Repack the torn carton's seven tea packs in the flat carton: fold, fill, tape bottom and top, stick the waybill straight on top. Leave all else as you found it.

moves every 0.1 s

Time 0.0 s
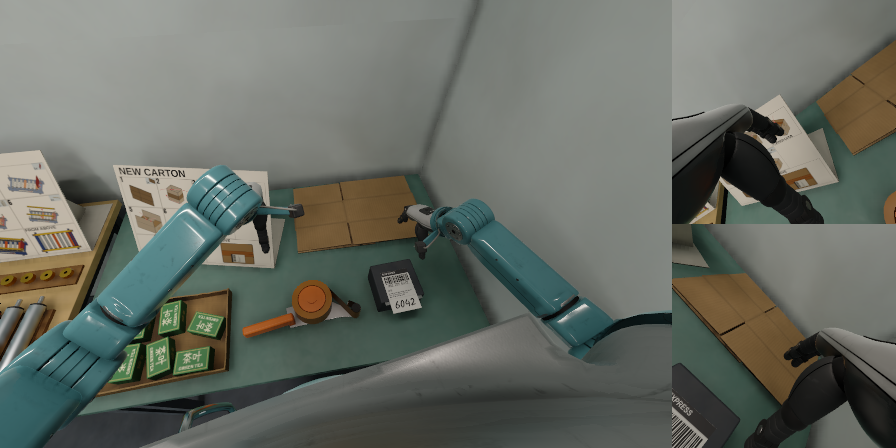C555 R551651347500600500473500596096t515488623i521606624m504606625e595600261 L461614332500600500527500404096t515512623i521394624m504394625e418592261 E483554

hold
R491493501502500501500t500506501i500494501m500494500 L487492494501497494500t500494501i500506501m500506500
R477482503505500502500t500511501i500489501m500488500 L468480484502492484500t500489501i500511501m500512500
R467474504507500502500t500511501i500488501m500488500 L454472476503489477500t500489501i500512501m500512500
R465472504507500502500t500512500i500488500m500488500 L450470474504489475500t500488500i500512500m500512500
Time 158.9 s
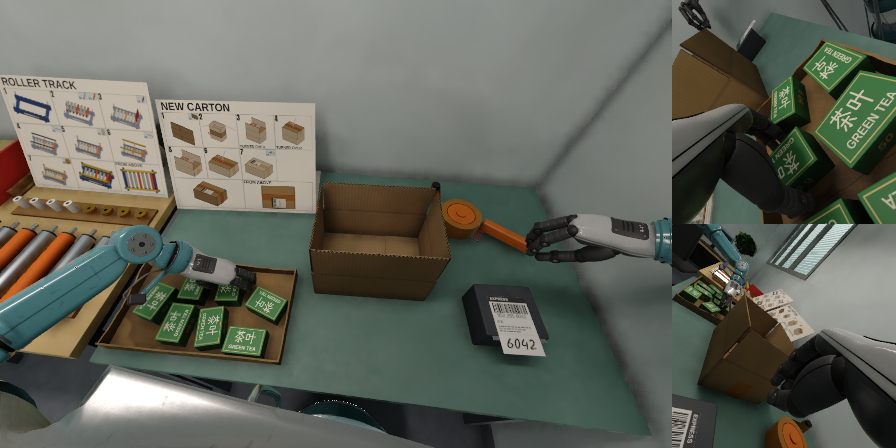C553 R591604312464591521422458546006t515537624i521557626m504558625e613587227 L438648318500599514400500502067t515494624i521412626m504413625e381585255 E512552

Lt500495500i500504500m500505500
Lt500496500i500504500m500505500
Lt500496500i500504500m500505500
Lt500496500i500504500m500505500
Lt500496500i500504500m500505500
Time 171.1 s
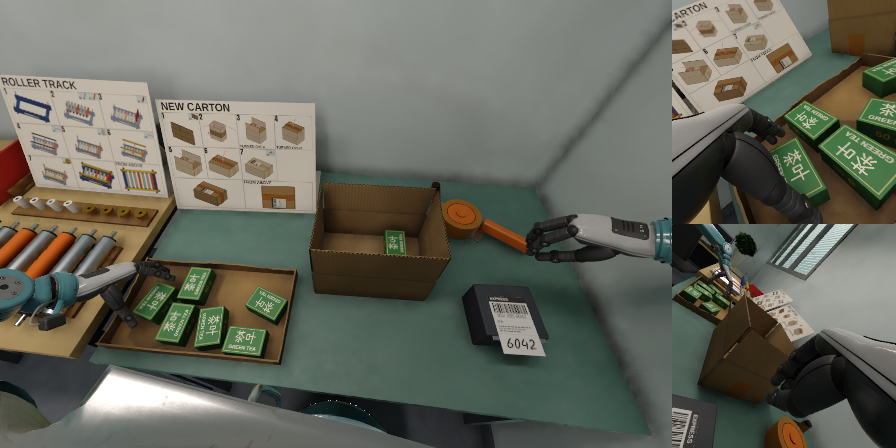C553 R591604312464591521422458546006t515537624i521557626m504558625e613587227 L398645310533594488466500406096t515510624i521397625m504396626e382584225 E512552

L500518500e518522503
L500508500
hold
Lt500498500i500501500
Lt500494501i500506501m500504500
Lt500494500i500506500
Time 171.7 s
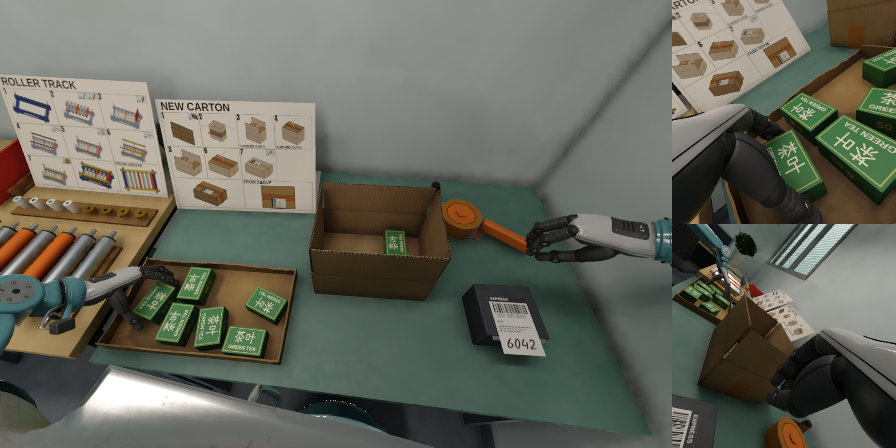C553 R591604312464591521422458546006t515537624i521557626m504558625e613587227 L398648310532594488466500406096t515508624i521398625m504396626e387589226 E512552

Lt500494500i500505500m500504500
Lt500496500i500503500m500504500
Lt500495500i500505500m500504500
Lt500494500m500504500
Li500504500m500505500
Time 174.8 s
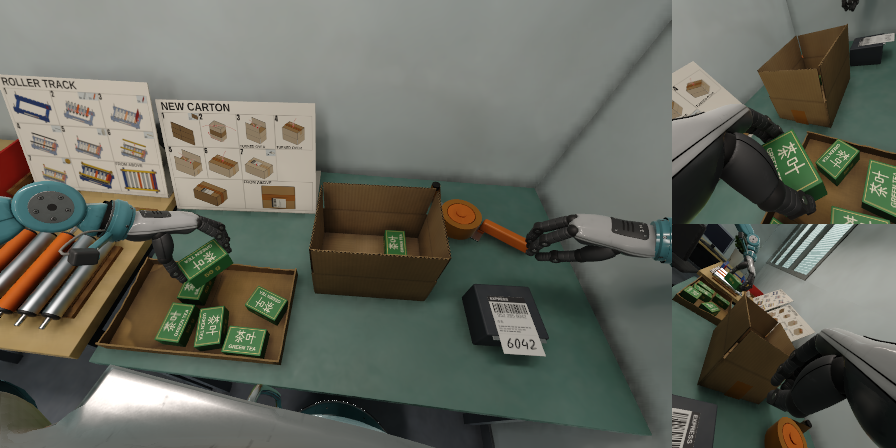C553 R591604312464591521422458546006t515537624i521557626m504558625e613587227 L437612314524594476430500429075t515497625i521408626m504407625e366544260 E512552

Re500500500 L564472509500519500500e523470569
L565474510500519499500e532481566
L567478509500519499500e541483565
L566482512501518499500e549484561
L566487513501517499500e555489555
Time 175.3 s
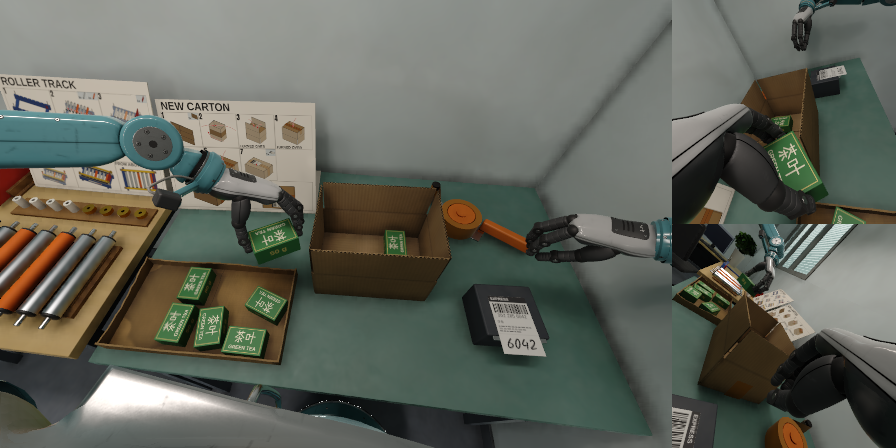C553 R591604312464591521422458546006t515537624i521557626m504558625e613587227 L472599318514594469409499458075t515497625i521408626m504407625e386531295 E512552

L567492513500517499500e560496549
L567494513500516500500
L568496514501516500500
L567498513501516499500
L564502512501515499500e572514519
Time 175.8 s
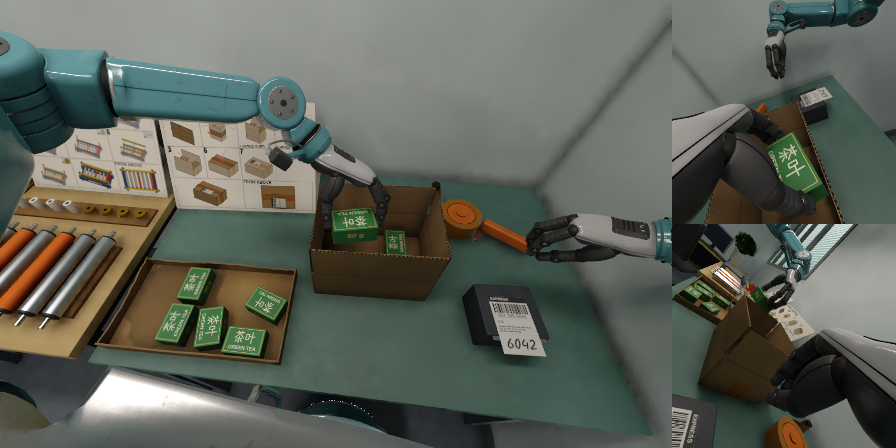C553 R591604311464591521422458546006t515537624i521557626m504558625e613587227 L511595324503594465400500491075t515497625i521408626m504407625e421534316 E512552

L555510510501513499500e565515510
L544520506501510500500
L529533503501506500500
L517543501501503500500
L509551498
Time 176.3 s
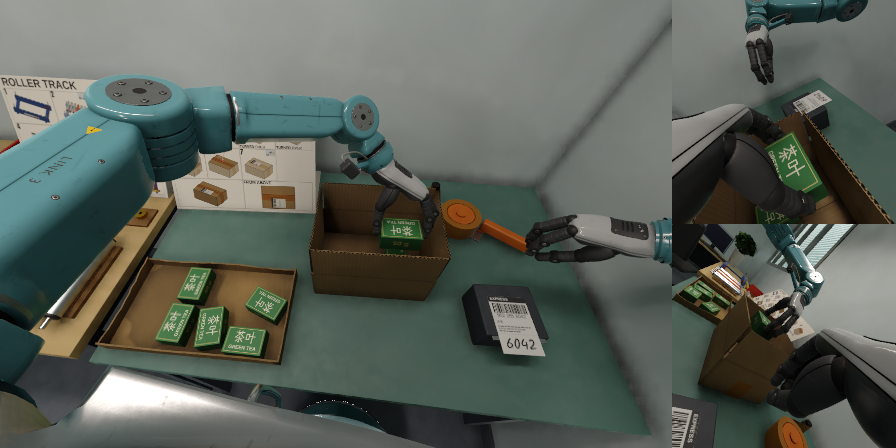C553 R591605312464591521422458546006t515537624i521557626m504558625e613587227 L532609327497594465400500508075t515497625i521408626m504407625e448547317 E512552

L504556496t502484500e514532493
L502556496e514532491
L502552497e515532489
L501546498e515530488
L500539499e515525487
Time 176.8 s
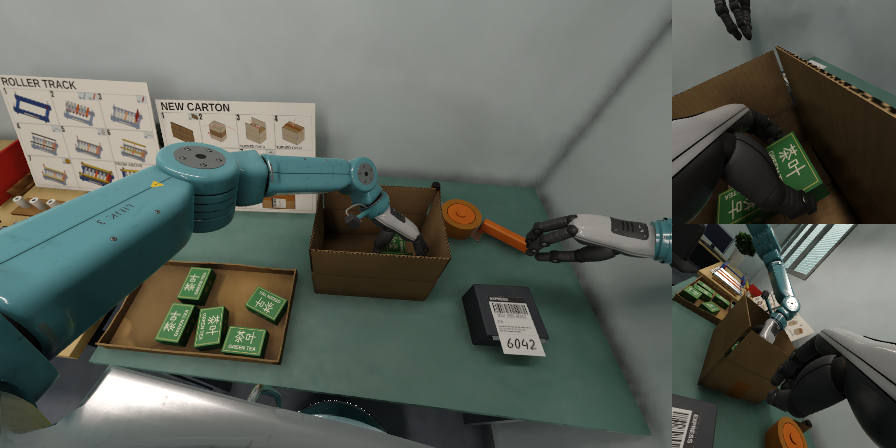C553 R591604312464591521422458546006t515537624i521557626m504558625e613587227 L534635325497594465400500508075t516497625i521408626m504407625e456564312 E512552

L500530500e515519488
L500522500t500487500i499509500m500504500e513514490
L500513500t500495500i500503500m500501500e507508495
Lt500501500i500499500m500499500
Lt500501500
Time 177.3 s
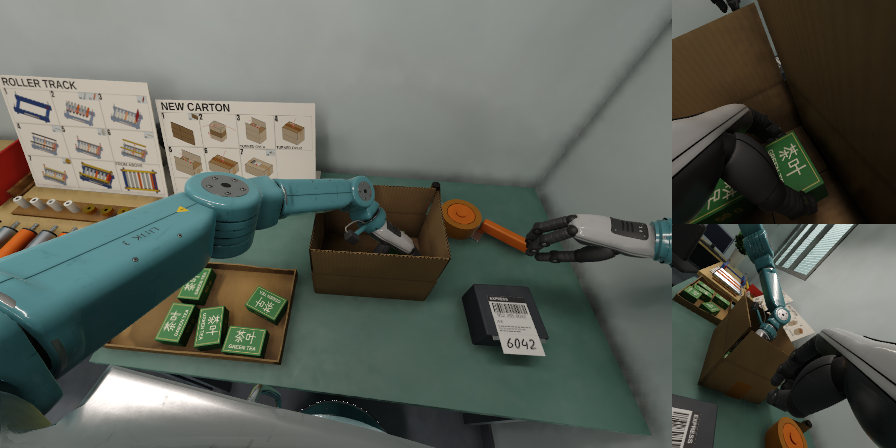C553 R591604312464591521422458546006t515537624i521557626m504558625e613587227 L534647325497594466400500508077t516498624i522407625m504406625e462570307 E512552

Lt500501500i500498500m500498500
Lt500502500i500498500m500498500
Lt500503500i500496500m500496500
Lm500497500
Lt500503500i500499500
hold
Lt499502500
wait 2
L500481500
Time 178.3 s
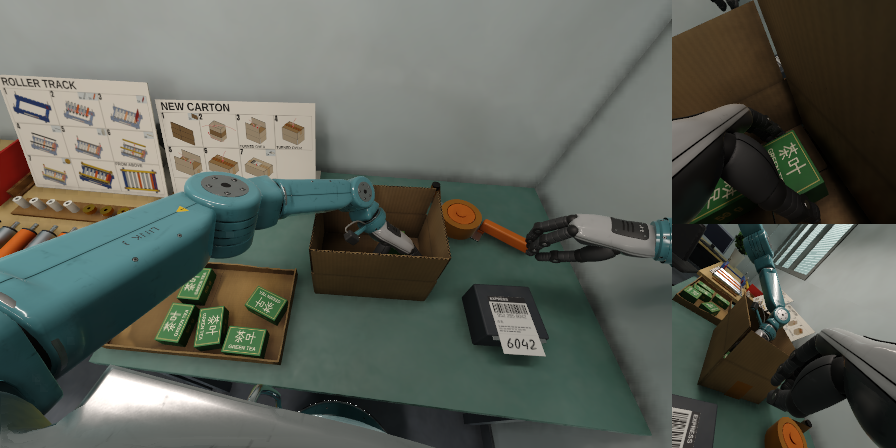C553 R591604312464591521422458546006t515537624i521557626m504558625e613587227 L534647325497594466400500508087t515504624i522403625m504402625e461570307 E512552

L500462501
L499449502
L498444502e481463516
L498439504e483459513
L496438504500501500500e485460510
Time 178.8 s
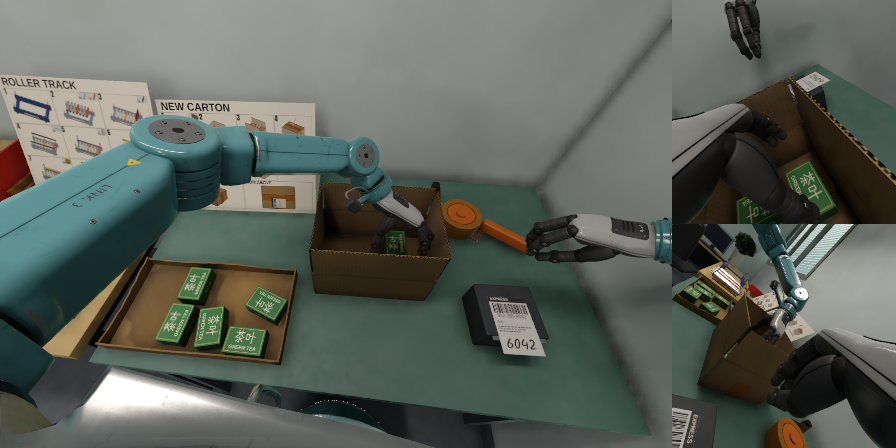C553 R591604312463591521422458546006t515537624i521557626m504558625e613587227 L533621326497594467400500508088t515504624i522402625m504402625e451553316 E512552

L489443504501501500500e480463507
L480451504503501501500t500497500i500503500m500503500e475466505
L467463504506501502500t500495500i500505500m500505500e465468502
L456475504510501503500t500495500e456470498
L444488504512500504500t500495500i500505500m500505500e448473493
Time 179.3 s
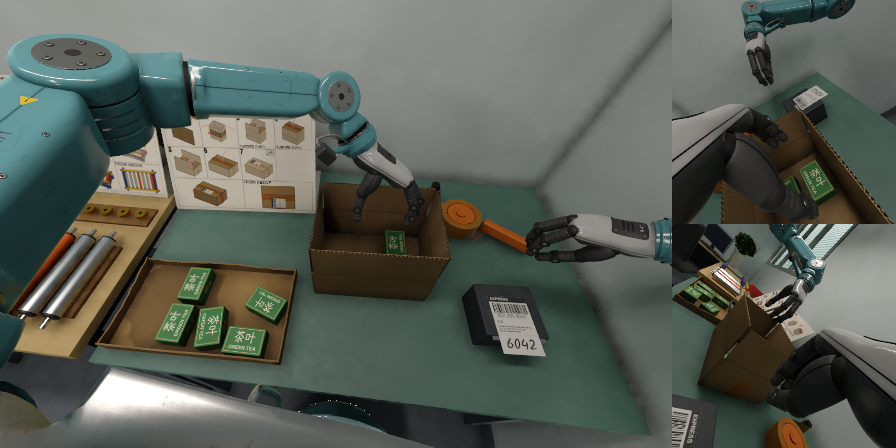C553 R591604312463591521422458546006t515537624i521557626m504558625e613587227 L522598328495596474400498509080t515501624i521406625m504405625e434534318 E512552

L436497504514501504500i500502500m500501500e444479488
L432501504515502505500t500488501i499508501m500504500e442482482
L431502503515501505500t500498500i500502500m500501500e444485477
L432505501514501505500t500491500i500506500m500504500
L435509499512501504500t500505499i500497499m500501500
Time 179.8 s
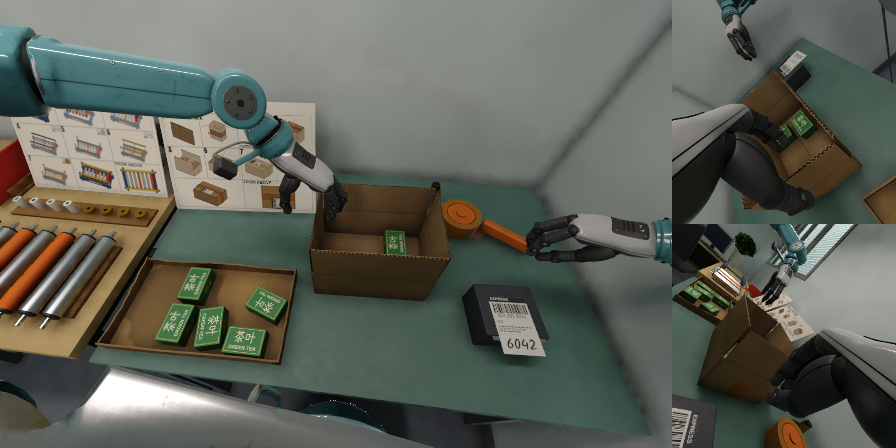C553 R591604312463591522422458546006t515537624i521557626m504558625e613587227 L484597332488599504401487508066t515492625i521413626m504410625e403526308 E512552

L438515497509501503500
L441520494507501503500m500499500e457510466
L444525490
L448528488502501501500
L449532486
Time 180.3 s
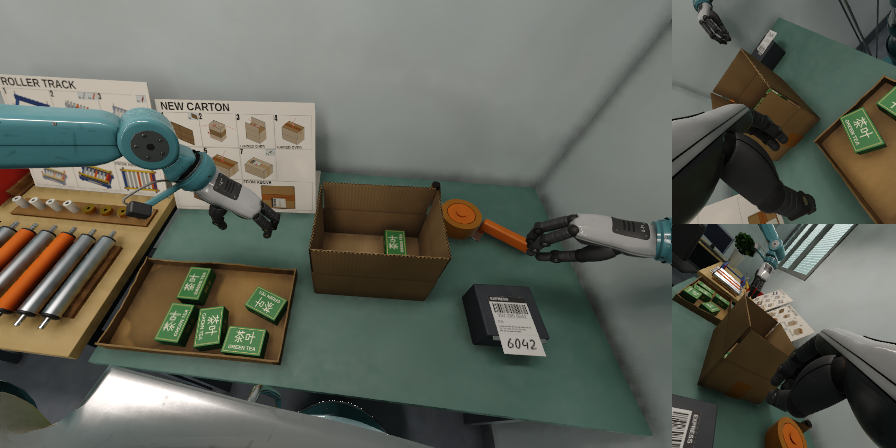C553 R591604311463591521422458546006t515537624i521557626m504558625e613587227 L453608329485598515402484508072t515497624i521410625m504410625e380533289 E512552

L449532486500500501500
L449532485
L450532485
L450533485
L453531486
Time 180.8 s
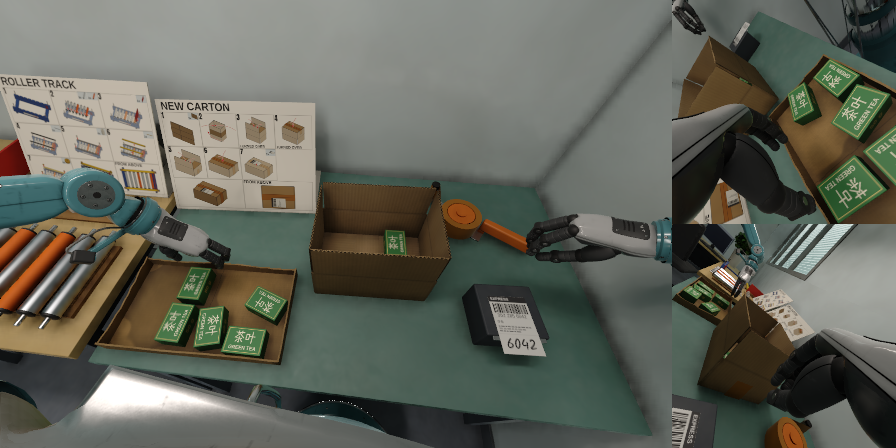C553 R591604312463591521422458546006t515537624i521557626m504558625e613587227 L426626321485598515402484508072t515497624i521410625m504410625e370541271 E512552

L470519491
hold
hold
L500500501
hold
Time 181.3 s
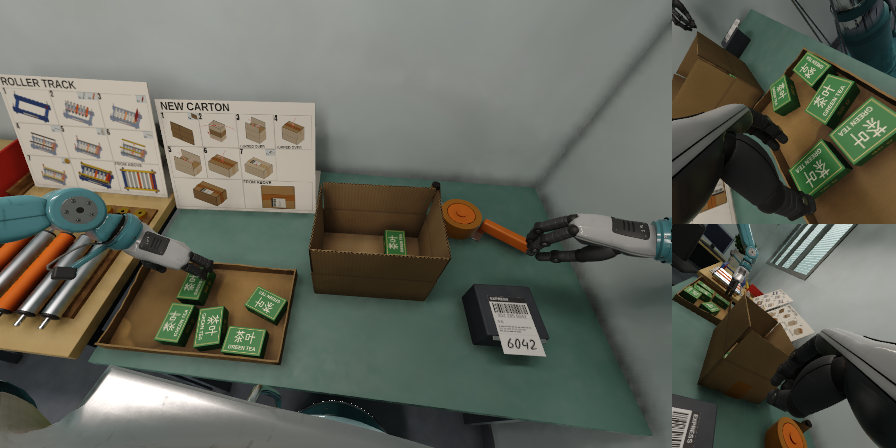C553 R591604311463591521422458546006t515537624i521557626m504558625e613587227 L418631319485598515402483508072t515497624i521410625m504410625e368542267 E512552

hold
L500513501
L499525501
L499530501
L499528501e507508514
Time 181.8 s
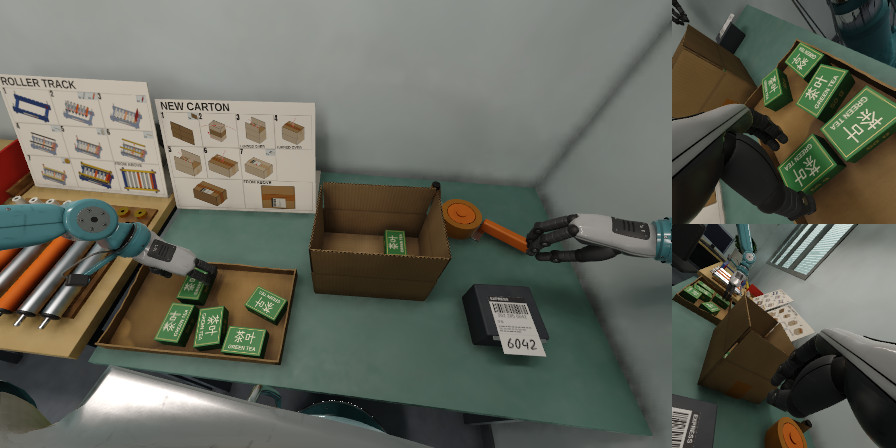C553 R591604311464591521422458546006t515537624i521557626m504558625e613587227 L418639319484598515402483508072t515497624i521410625m504410625e370542272 E512552

L500526500
L500522499
L500513500
hold
hold
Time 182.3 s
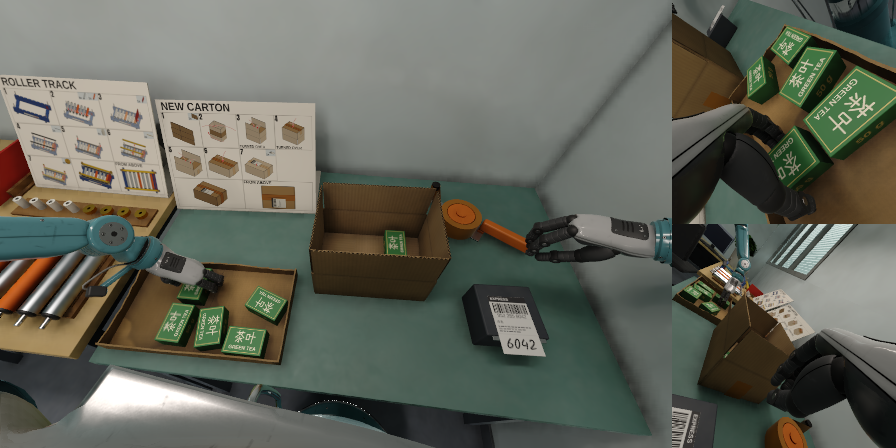C553 R591604312464591521422458546006t515537624i521557626m504558625e613587227 L417649319484598515402483508072t515497624i521410625m504410625e373546277 E512552

L500500500500501500500t500496500i500504500m500503500
Lt500493500i500506500m500505500
Li500506500m500505500
Lt500494500i500506500m500505500
Lt500495500i500505500m500505500
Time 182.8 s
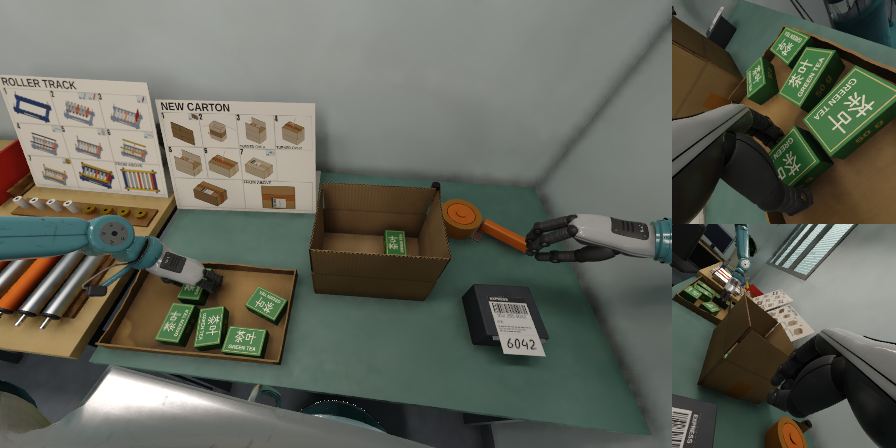C553 R591604312464591521422458546006t515537624i521557626m504558625e613587227 L417649319485598515402483509059t515490624i521417625m504415625e373546277 E512552

Lt500496500i500506500m500505500
Lt500496500i500505500m500505500
Lt500496500i500505500m500505500
Lt500501500i500499500m500505500
Lt500499500i500501500m500501500
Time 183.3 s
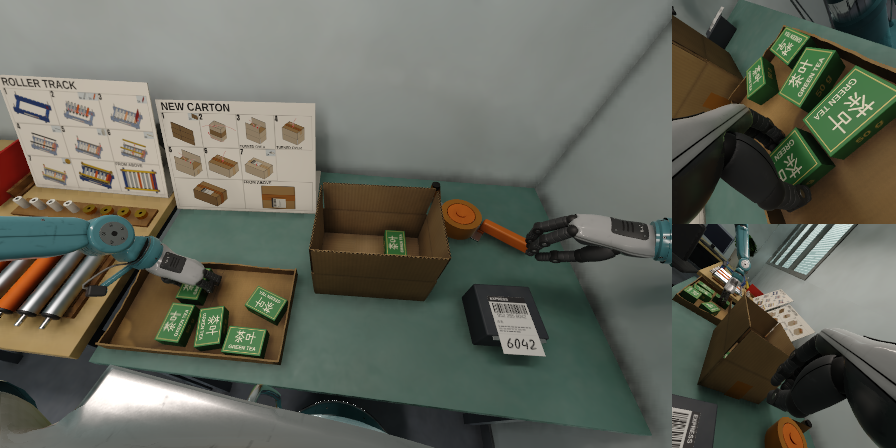C553 R591604312464591521422458546006t515537624i521557626m504558625e613587227 L417649319485598515402483509051t515487624i521422625m504421625e373546277 E512552

Lt500493500i500504500m500501500
Lt501485499i500508499m500503499
L500497500t501482498i500510499m500505499
L500484500t501484498
L500470500t501483497i500511498m500507498
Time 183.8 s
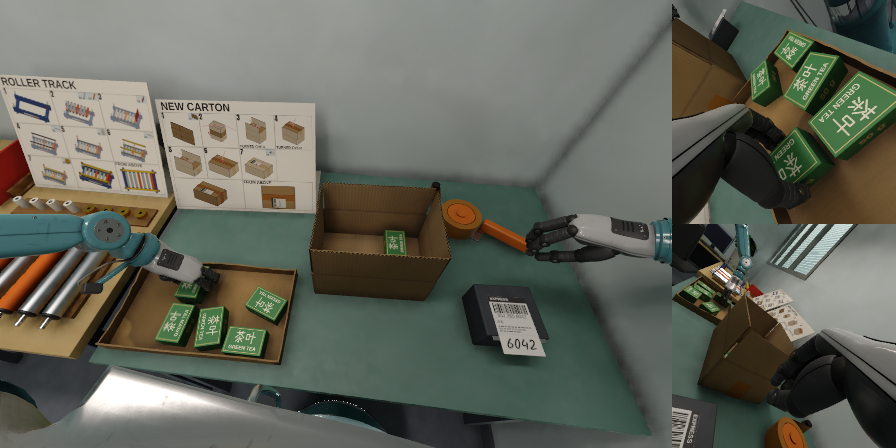C553 R591604312463591521422458546006t515537624i521557626m504558625e613587227 L417644319485598515402483509048t516485624i521422625m504422626e372545275 E512552

L500463500
L500465500i499512498
L500478500
hold
hold
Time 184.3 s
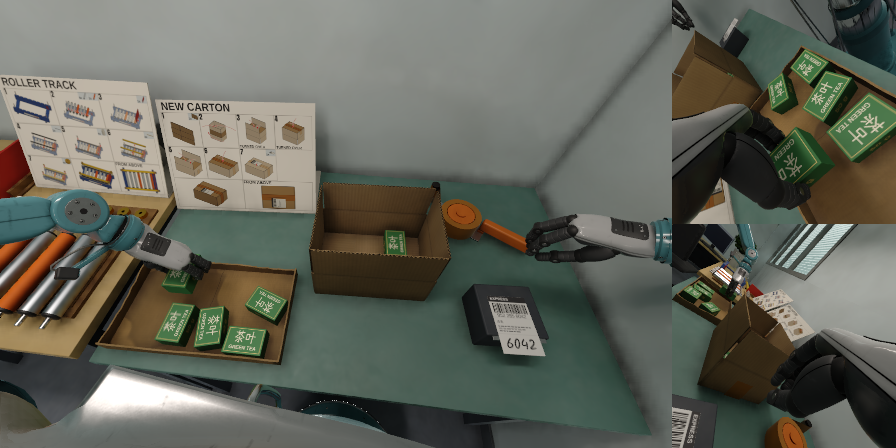C553 R591604312463591521422458546006t515537624i521557626m504558625e613587227 L417632319484598516402483508048t516485624i521423625m504422625e369542268 E512552

hold
L522485507
L544470513
L554464516
L553465516500499500500e515492533
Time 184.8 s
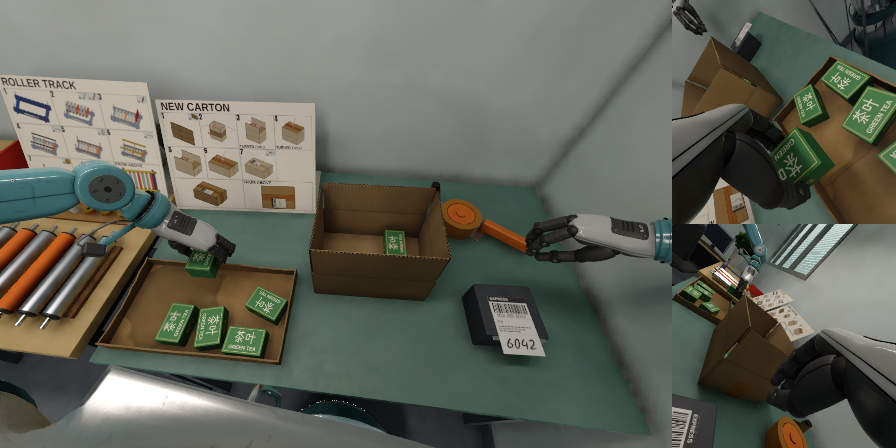C553 R591604312464591521422458546006t515537624i521557626m504558625e613587227 L432622324484598516402483509048t516485624i521423625m504422625e371541275 E512552

L553465515
L552465515t500484498
L553467515
L554469516
L556473515e538485539
